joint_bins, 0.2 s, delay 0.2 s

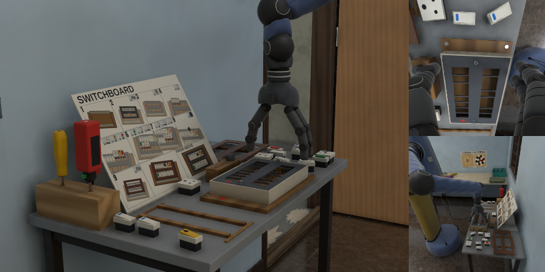R joints 77 56 -105 108 -68 -15 -35, 637 -363 90, 0 0 -100, -100 9 0, 141, tips 0 -82 179, 15 81 180, -15 81 180. Torso joints 814. Camera 136 995 467, 46 -86 -23, -88 -47 -2

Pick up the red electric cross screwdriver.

128 127 128 128 127 128 130 255 128 131 128 128 124 128 128 124 128 128
